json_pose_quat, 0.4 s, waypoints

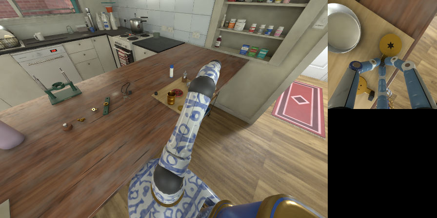R 250 -628 29, 13 -29 -95, -99 -4 -13, 11, tips 0 -13 146, 13 7 146, -11 6 147. Base. Head -46 46. Camera -4 92 556, 48 -50 -72, -72 -69 0
{"arm": {"position": [0.250, -0.628, 0.029], "rotation": [0.056, 0.705, -0.691, 0.151], "gripper": 0.011, "thumb": [0.000, -0.013, 0.146], "index": [0.013, 0.007, 0.146], "middle": [-0.011, 0.006, 0.147]}, "base": [0.000, 0.000, 0.000], "head": [-0.807, 0.798]}

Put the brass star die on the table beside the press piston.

{"arm": {"position": [0.250, -0.627, 0.070], "gripper": 0.000, "thumb": [0.000, -0.007, 0.143], "index": [0.002, 0.001, 0.141], "middle": [0.000, 0.001, 0.141]}, "head": [-0.804, 0.798]}
